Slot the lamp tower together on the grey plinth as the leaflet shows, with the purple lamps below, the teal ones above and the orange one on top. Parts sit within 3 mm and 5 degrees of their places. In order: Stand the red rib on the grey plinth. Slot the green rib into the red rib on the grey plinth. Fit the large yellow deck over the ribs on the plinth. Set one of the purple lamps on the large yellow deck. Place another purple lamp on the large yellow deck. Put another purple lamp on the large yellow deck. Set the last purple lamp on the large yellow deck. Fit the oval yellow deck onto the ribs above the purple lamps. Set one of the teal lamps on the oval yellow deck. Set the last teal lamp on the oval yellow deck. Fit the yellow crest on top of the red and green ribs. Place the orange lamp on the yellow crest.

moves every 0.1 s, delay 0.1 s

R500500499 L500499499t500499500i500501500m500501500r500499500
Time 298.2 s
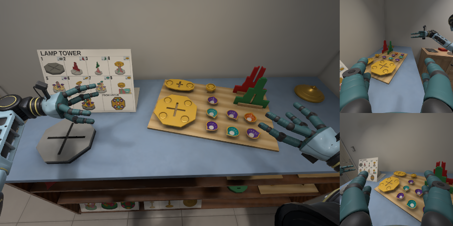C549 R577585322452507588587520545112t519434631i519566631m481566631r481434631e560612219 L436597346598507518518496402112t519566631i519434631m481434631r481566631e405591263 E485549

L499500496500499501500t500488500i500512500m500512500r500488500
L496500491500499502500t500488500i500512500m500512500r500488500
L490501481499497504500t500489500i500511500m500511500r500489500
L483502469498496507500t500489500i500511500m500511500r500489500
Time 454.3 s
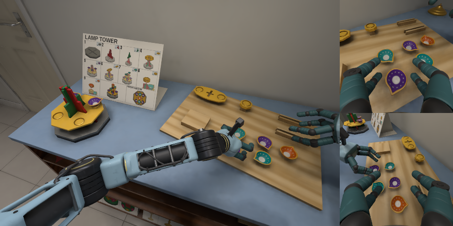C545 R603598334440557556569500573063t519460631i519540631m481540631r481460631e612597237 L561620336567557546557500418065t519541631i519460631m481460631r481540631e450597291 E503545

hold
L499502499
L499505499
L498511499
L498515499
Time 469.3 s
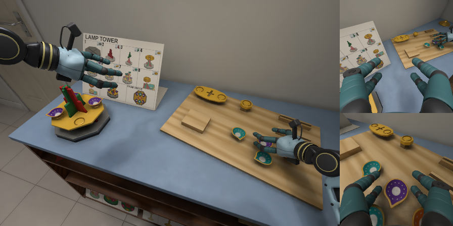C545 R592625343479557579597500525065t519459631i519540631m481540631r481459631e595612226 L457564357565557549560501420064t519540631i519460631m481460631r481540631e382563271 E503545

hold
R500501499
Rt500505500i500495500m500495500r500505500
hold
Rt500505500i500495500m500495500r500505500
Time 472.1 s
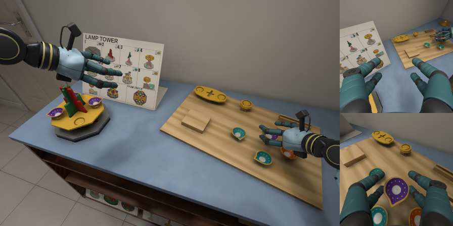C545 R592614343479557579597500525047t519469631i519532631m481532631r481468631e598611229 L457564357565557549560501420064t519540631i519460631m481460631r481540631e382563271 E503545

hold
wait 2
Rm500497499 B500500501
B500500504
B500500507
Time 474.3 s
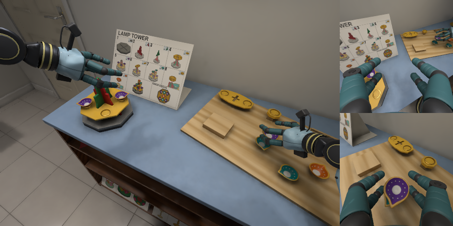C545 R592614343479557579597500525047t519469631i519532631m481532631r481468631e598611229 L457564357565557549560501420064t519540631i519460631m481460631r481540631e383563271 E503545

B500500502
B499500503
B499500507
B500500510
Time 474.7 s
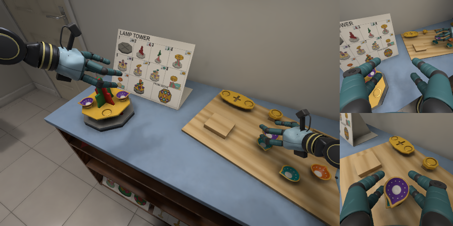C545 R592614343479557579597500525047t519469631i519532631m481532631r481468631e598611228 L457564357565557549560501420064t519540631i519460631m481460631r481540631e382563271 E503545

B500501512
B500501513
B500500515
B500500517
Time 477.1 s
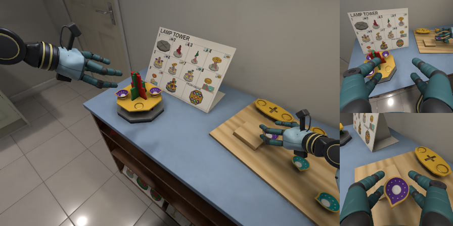C545 R592614343479557579597500525047t519469631i519532631m481531631r481468631e598611228 L457564357565557549560501420064t519540631i519460631m481460631r481540631e383563272 E503545

B500500518
B500500517
B500500516
B500500515
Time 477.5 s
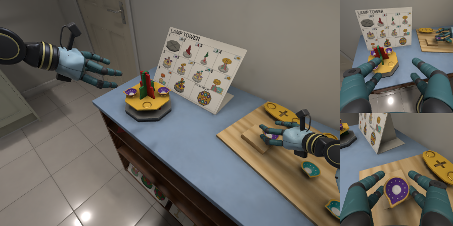C545 R592614343479557579597500525047t519469631i519532631m481531631r481468631e597611229 L457564357565557549560501420064t519540631i519460631m481460631r481540631e382563271 E503545

B500500514
B500500512
Rm500498500 B500500509
B500500507
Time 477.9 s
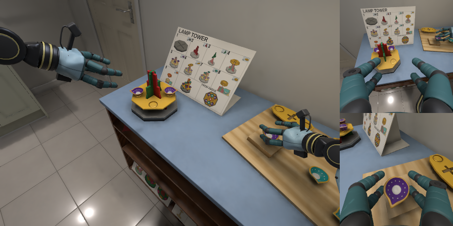C545 R592614343479557579597500525047t519469631i519532631m481531631r481468631e598611228 L457564357565557549560501420064t519540631i519460631m481460631r481540631e383563272 E503545

hold
Rr500502499 B500500502
B500500502
B500500504
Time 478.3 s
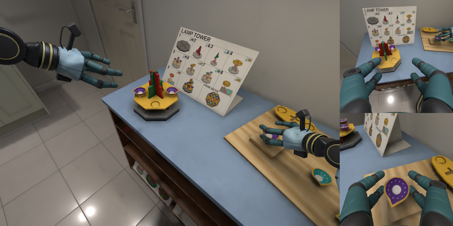C545 R592614343479557579597500525047t519469631i519532631m481532631r481468631e598611229 L457564357565557549560501420064t519540631i519460631m481460631r481540631e382563271 E503545

B500500507
B499501510
B499501513
Rr500502500 B500500514
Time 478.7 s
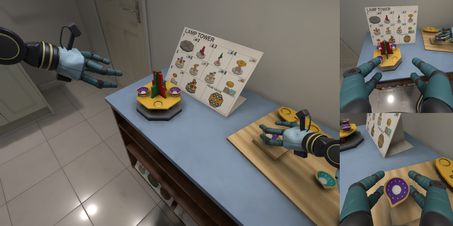C545 R592614343479557579597500525047t519469631i519532631m481532631r481468631e598611228 L457564357565557549560501420064t519540631i519460631m481460631r481540631e383563272 E503545

B500500516
B500500517
B500500517
B500500517
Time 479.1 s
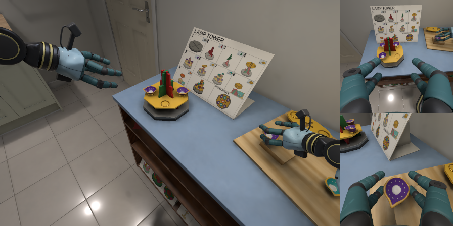C545 R592614343479557579597500525047t519469631i519532631m481532631r481468631e598611228 L457564357565557549560501420064t519540631i519460631m481460631r481540631e383563272 E503545

B500500517
Rr500503501 B500500516
B500500515
B499501513
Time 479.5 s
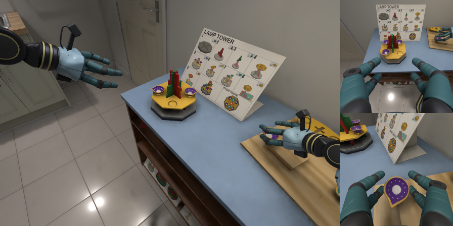C545 R592614343479557579597500525047t519469631i519532631m481532631r481468631e598611228 L457564357565557549560501420064t519540631i519460631m481460631r481540631e383563272 E503545

B499501511
B500500509
Rr500502499 B500500507
hold
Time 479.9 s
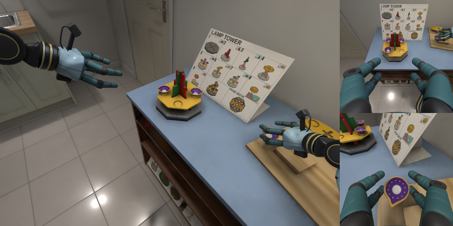C545 R592614343479557579597500525047t519469631i519532631m481532631r481468632e598611229 L457564357565557550560501420064t519540631i519460631m481460631r481540631e383563272 E503545

Rm500498500 B500500501
B500500502
B500500505
B500500508
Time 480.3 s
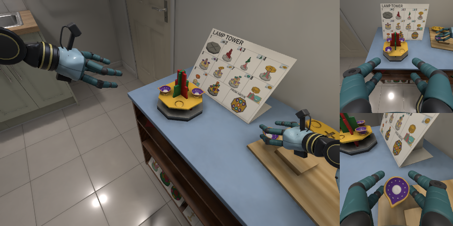C545 R592614343479557579597500525047t519469631i519532631m481532631r481468631e597611229 L457564357565557549560501420064t519540631i519460631m481460631r481540631e382563271 E503545

B500500511
B500500513
B500500514
B500500515
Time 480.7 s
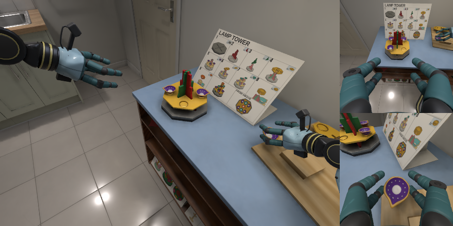C545 R592614343479557579597500525047t519469631i519532631m481532631r481468631e598611228 L457564357565557549560501420064t519540631i519460631m481460631r481540631e383563272 E503545

B500500517
B500500518
Rr500502499 B499500518
B499501517
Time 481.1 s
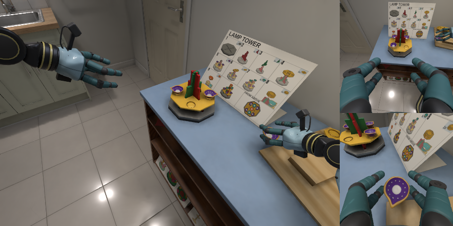C545 R592614343479557579597500525047t519469631i519532631m481532631r481468631e598611228 L457564357565557549560501420064t519540631i519460631m481460631r481540631e383563272 E503545

B500501516
B500500515
Rr500502500 B500500513
B500500511
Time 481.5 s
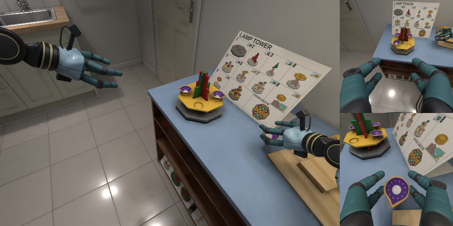C545 R592614343479557579597500525047t519469631i519532631m481532631r481468631e598611228 L457564357565557549560501420064t519540631i519460631m481460631r481540631e383563272 E503545

B500500509
B500500507
hold
B500500502
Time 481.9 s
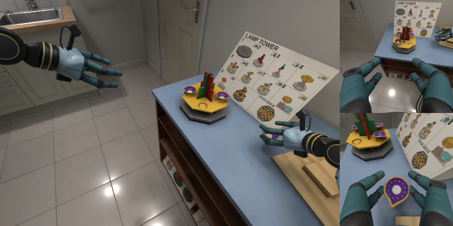C545 R592614343479557579597500525047t519469631i519532631m481532631r481468631e598611229 L457564357565557549560501420064t519540631i519460631m481460631r481540631e383563271 E503545

B500500505
B500500507
B500500505
hold
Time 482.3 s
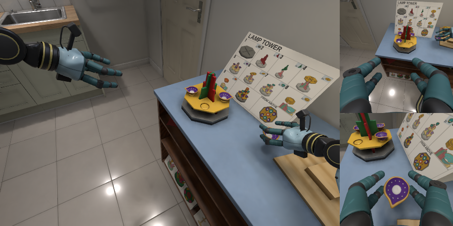C545 R592614343479557579597500525047t519469631i519532631m481532631r481468631e598611229 L457564357565557549560501420064t519540631i519460631m481460631r481540631e382563271 E503545

Rm500497499
hold
Rr500502500
Rr500502501
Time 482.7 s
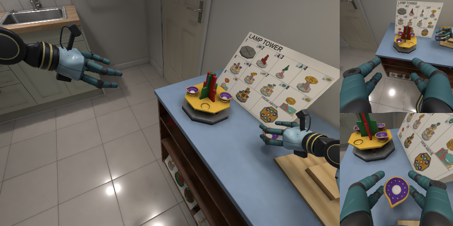C545 R592614343479557579597500525047t519469631i519532631m481531631r481468631e598611229 L457564357565557549560501420064t519540631i519460631m481460631r481540631e382563271 E503545

Rm500498500
hold
Rm500499500
hold
Rr500503499
hold
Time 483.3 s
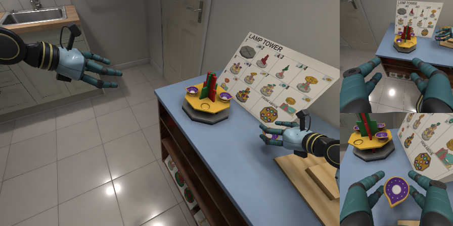C545 R592614343479557579597500525047t519469631i519532631m481531631r481468632e598611229 L457564357565557549560501420064t519540631i519460631m481460631r481540631e382563271 E503545

hold
hold
E494500
Rm500498500 E473500
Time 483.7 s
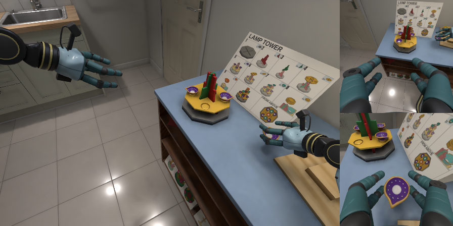C545 R591614344479557579597500526047t519469631i519532631m481532631r481469631e598611229 L456564357565557550560501420064t519540631i519460631m481460631r481540631e382563271 E503545

Rr500502499 E442500
E409500
E389500
E387500
